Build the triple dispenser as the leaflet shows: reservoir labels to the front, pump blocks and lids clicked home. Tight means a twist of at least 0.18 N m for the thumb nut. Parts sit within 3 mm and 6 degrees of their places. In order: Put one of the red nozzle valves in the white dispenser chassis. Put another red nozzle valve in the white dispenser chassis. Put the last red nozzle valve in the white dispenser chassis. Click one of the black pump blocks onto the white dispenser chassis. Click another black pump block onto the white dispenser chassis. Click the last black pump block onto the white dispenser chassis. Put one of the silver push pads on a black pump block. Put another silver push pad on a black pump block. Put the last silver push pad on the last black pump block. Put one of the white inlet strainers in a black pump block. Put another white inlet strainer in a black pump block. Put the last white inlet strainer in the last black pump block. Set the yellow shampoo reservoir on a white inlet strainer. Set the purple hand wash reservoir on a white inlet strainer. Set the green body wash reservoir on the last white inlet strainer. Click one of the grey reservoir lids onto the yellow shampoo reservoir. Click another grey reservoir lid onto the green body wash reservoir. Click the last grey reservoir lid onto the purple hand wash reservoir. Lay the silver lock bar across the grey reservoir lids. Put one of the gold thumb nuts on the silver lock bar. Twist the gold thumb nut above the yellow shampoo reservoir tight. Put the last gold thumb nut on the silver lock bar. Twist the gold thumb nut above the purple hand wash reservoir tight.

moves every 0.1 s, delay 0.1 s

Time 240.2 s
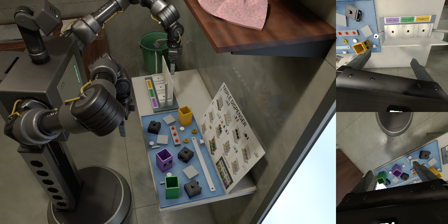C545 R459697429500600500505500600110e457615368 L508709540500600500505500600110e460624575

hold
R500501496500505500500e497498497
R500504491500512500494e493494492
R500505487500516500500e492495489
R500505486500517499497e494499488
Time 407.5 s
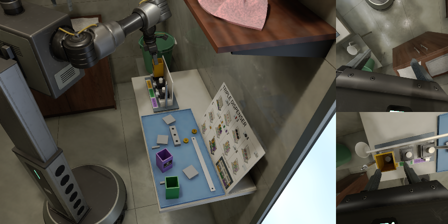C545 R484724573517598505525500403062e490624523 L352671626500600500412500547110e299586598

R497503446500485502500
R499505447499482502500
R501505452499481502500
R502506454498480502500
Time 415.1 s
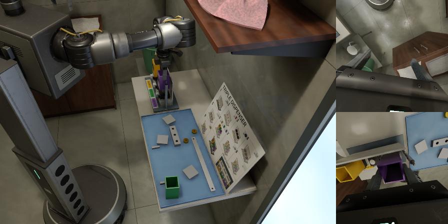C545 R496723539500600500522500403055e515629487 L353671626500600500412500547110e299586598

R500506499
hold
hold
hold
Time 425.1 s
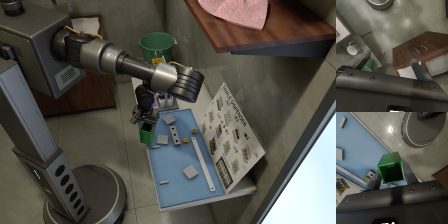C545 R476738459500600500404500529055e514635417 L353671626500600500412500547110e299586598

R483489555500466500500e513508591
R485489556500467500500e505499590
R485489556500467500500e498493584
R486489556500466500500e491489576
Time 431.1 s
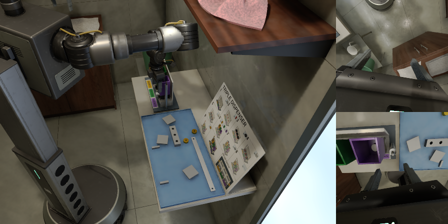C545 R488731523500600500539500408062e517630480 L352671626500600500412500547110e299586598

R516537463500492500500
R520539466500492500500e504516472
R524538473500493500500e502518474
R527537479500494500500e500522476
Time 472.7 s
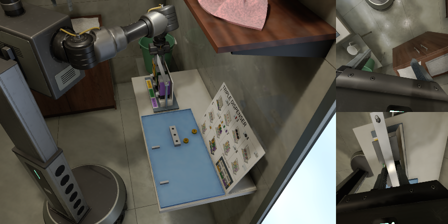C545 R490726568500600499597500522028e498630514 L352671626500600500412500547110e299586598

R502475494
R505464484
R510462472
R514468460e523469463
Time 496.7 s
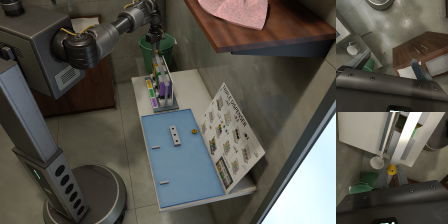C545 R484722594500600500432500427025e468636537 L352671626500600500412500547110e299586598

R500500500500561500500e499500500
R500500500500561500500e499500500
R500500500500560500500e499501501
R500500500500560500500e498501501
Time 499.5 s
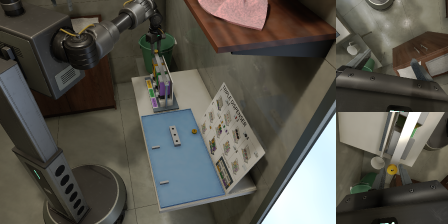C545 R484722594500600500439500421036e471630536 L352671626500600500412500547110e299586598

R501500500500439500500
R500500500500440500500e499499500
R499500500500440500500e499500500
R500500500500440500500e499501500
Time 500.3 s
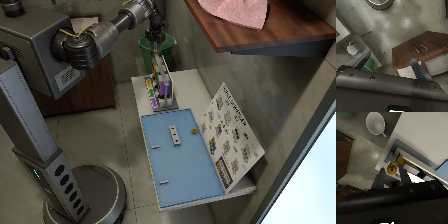C545 R484722594500600500588500453036e470631537 L352671626500600500412500547110e299586598

R501500499500440500500
R500501500500440500500e499500500
R500500500500439500500e501501500
R500499500500439500500e501500501
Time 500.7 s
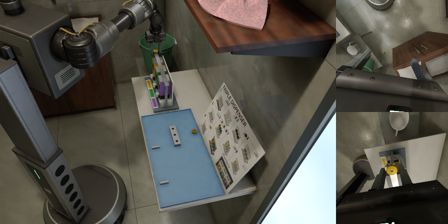C545 R484722594500600500593500537036e470631537 L352671626500600500412500547110e299586598

R500498500500440500500e499498500
R500500499500443500479
R500501500500464500500
R500500500500486500500
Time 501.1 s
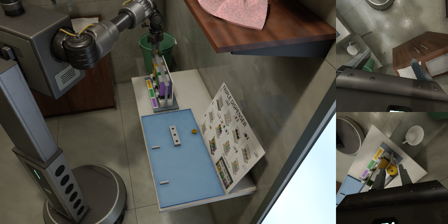C545 R484722594500600500543500590036e470630536 L352671626500600500412500547110e299586598

hold
R500500500500504500500
R500500500500525500500
R500500500500547500500
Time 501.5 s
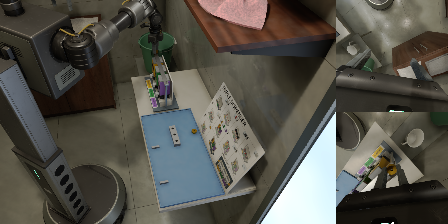C545 R484722594500600500536500593026e470629536 L352671626500600500412500547110e299586598

R500500500500558500500
R500500500500561500500
R500501500500562500500
R500501500500561500500e496507501
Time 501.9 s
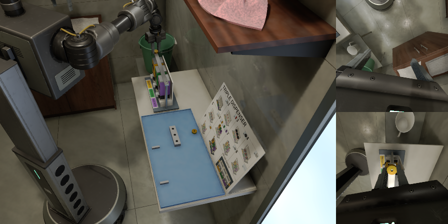C545 R484722594500600500593500536025e469634537 L352671626500600500412500547110e299586598

R500501500500561500500
R500501500500561500500e501501500
R500501500500560500500e503499499
R500501500500561500500e502499499
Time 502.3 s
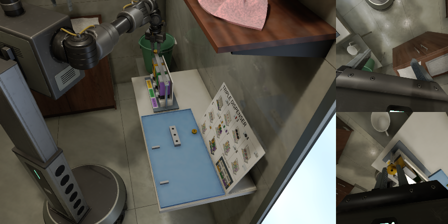C545 R484722594500600500592500462025e467636538 L352671626500600500412500547110e299586598

R500501500500561500500e500501500
R500501500500561500500e501501500
R500501500500561500500e502500500
R500501500500561500500e501501500
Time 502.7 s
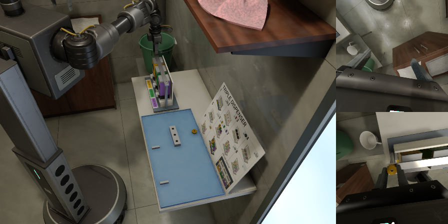C545 R484722594500600500519500402025e468636537 L352671626500600500412500547110e299586598

R501501500500562500500e500501500
R501501500500561500500e500500500
R501501500500560500500e500500500
R500501500500560500500e500500500
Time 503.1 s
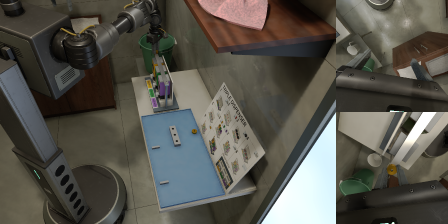C545 R484722594500600500437500422025e468636537 L352671626500600500412500547110e299586598

R500501500500561500500e500500500
R500501500500561500500e499501501
R500501500500561500500e498502501
R500501500500561500500e498501501
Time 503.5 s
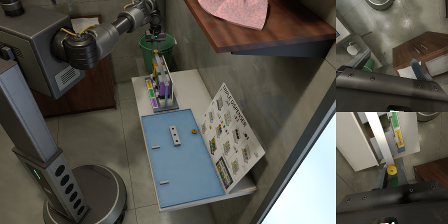C545 R484722594500600500400500499025e468636537 L352671626500600500412500547110e299586598

R500501500500561500500e498501501
R500501500500561500500
R500501500500561500500e488509504
R500501500500557500500
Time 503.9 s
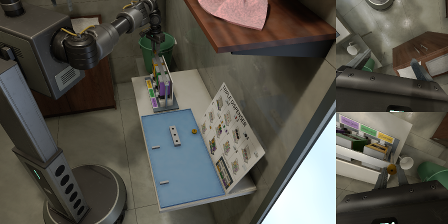C545 R484722594500600500435500576025e466637538 L352671625500600500412500547110e299586598

R500501500500536500500
R500501500500514500500
hold
hold
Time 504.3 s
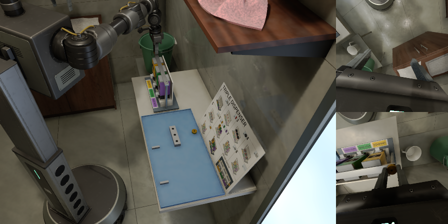C545 R484722594500600500473500596025e462640540 L352671626500600500412500547110e299586598

R500501500500500500511
hold
R500500500
hold
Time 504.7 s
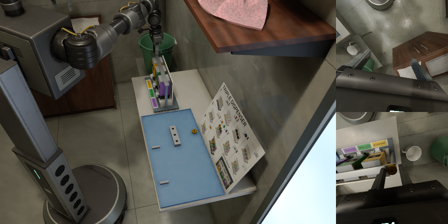C545 R484723594500600500473500596036e461640540 L352671626500600500412500547110e299586598

R500499499500487500500
R500499500500465500500
R500500500500448500500e519487493
R500500499500442500500
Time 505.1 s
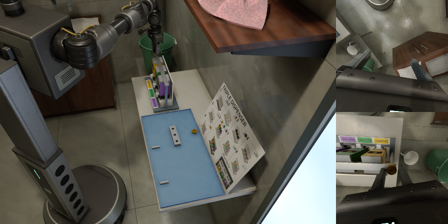C545 R484722595500600500444500583036e464639539 L352671626500600500412500547110e299586598

R500500499500441501500
R500499500500442501500
R500500500500441500500
R500499500500441500500e503492498
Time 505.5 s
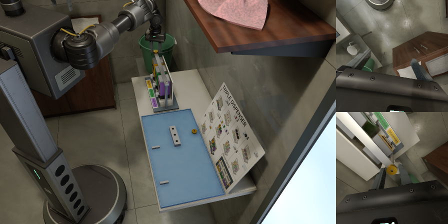C545 R484723594500600500403500524036e469633537 L353671626500600500412500547110e299586598

R500500499500442500500e502498499
R500500500500441500500e501499500
R501500500501442500500e502501500
R500500500500441500500
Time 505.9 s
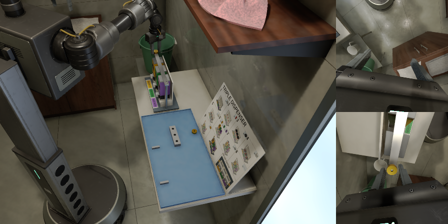C545 R484722594500600500418500442036e470631536 L352671626500600500412500547110e299586598

R500499500500441500500e499498500
R499501499500441500500e500503500
R500499500501441500500e503503499
R501499500500441500500
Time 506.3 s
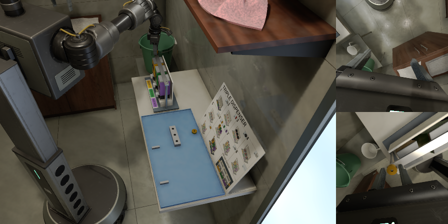C545 R484723594500600500489500401036e470632536 L352671626500600500412500547110e299586598

R501500500500441500500e498499500
R500500500500442500500e499500501
R499500500500442500500e500500501
R499499500500441500500e499499500
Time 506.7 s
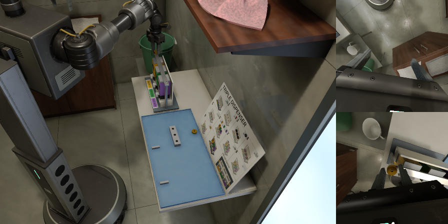C545 R484723594500600500575500433036e470631537 L352671626500600500412500547110e299586598

R500500500501441500500e502500500
R500500499501440500500e502501499
R501501499500441500500e499501501
R501500500500441500500e499500501
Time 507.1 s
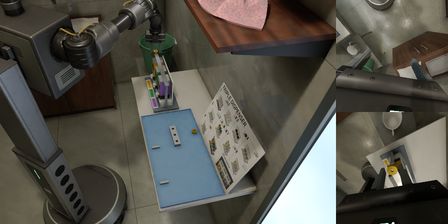C545 R484722594500600500600500502036e470631536 L352671626500600500412500547110e299586598

R500500500500454500479
R500499500500477500500
hold
hold
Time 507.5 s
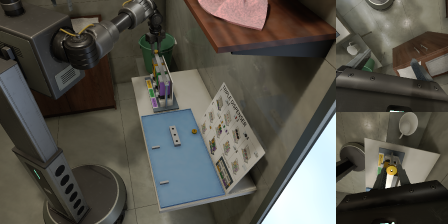C545 R484722594500600500579501561028e470630536 L352671626500600500412500547110e299586598

R500500500500500500500
hold
R500500500500512500500
R500500500500534500500
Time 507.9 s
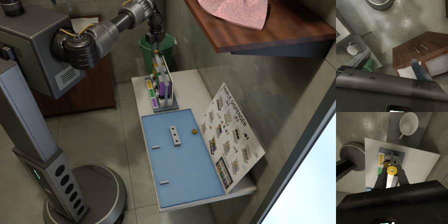C545 R484722594500600500580501560027e470630537 L352671626500600500412500547110e299586598

R500500500500550500500
R500500500500556500500e493515502
R500500500500557500500
R500500500500557500500e496507501
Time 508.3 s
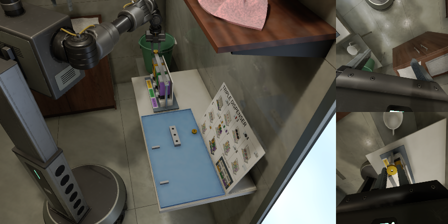C545 R484722594499600500600501494027e469635537 L352671626500600500412500547110e299586598

R500500500500556500500e500501500
R500500500500555500500e502499500
R500500500500556500500e501500500
R500500500500556500500e501500500
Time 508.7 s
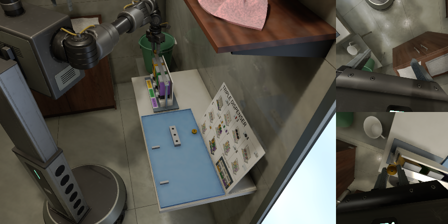C545 R484723594500600500565500424027e468636537 L352671626500600500412500547110e299586598

R500500500500556500500e500501500
R500500500500557500500e500501500
R500500500500557500500e500500500
R500500500500556500500e500500500
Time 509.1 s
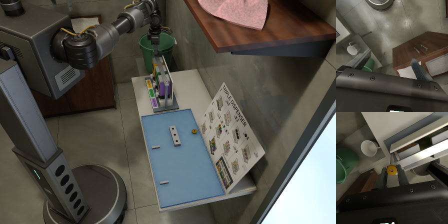C545 R484723594500600500499500400027e468637537 L352671626500600500412500547110e299586598

R500500500500548500500e500500501
R500500500500531500500e500500501
R500500500500519500500e501498500
R500500500500515500500
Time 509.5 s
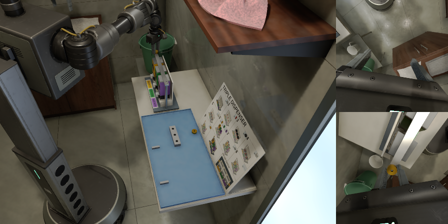C545 R484723594500600500436500423027e468637537 L352671626500600500412500547110e299586598

R500500500500514500500
R500500500500514500500e499501501
R500500500500514500500e501499500
R500500500500515500500
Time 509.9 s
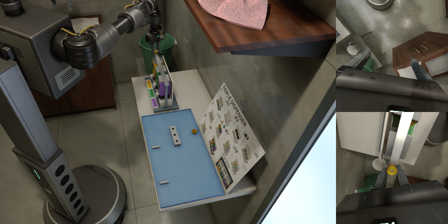C545 R484723594500600500422501438027e468637537 L352671626500600500412500547110e299586598

R500500500500515500500
R500500500500515500500e499500501
R500500500500515500500e500499500
R500500500500514500500
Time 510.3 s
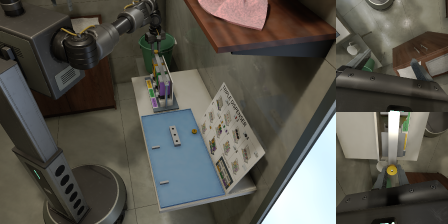C545 R484723594501600500410501456027e468637537 L352671626500600500412500547110e299586598

R500500500500514500500e499501500
R500500500500515500500e499500500
R500500500500513500500
R500500500500510501500e500499500
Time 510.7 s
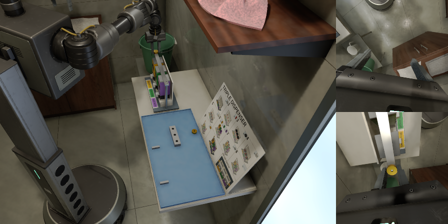C545 R484723594501600500404501472027e468637537 L352671626500600500412500547110e299586598

R500500500500498500500
hold
hold
hold
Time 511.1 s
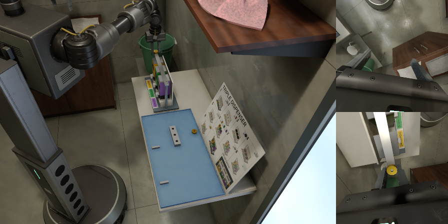C545 R484723594500600500403500475027e468636537 L352671626500600500412500547110e299586598

hold
R500500500500499499510
R500500500500500499507
hold
